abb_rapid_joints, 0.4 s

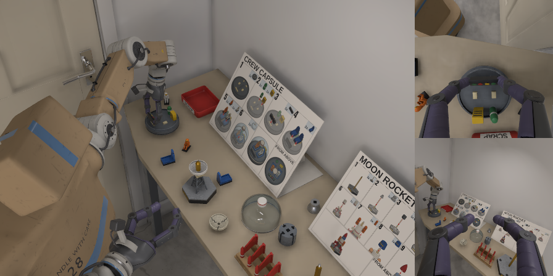R joints 78 26 -32 142 -62 -18 -159, 298 30 482, 28 96 -7, 94 -26 20, 32, tips 0 -25 146, 0 24 147. L joints 22 103 -84 56 -53 43 8, 0 734 63, -15 -14 -98, -69 72 0, 44, tips 0 30 146, 0 -31 146. Torso joints 518. Base. Camera 562 -607 1362, -18 69 -70, 97 24 -2
T_ROB_R: MoveAbsJ [78.4,26.3,-31.9,142.0,-61.9,-17.8,-159.1], vmax, fine, tool0;
T_ROB_R: g_MoveTo 31.7;
T_ROB_R: Set_thumb [0.0,-24.6,146.2];
T_ROB_R: Set_index [0.0,23.8,146.6];
T_ROB_L: MoveAbsJ [22.1,103.0,-83.5,56.5,-53.1,43.2,8.3], vmax, fine, tool0;
T_ROB_L: g_MoveTo 44.4;
T_ROB_L: Set_thumb [0.0,30.4,145.8];
T_ROB_L: Set_index [0.0,-30.6,146.3];
Set_torso [517.6];
Set_base [0.0,0.0,0.0];

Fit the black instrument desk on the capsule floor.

T_ROB_R: g_MoveTo 32.3;
T_ROB_R: Set_thumb [0.0,-24.7,146.2];
T_ROB_R: Set_index [0.0,24.3,146.2];
T_ROB_L: MoveAbsJ [22.9,101.3,-85.6,54.9,-51.4,44.1,9.2], vmax, fine, tool0;
T_ROB_L: g_MoveTo 29.5;
T_ROB_L: Set_thumb [0.0,16.9,142.7];
T_ROB_L: Set_index [0.0,-10.8,141.4];
Set_base [0.0,0.1,0.0];
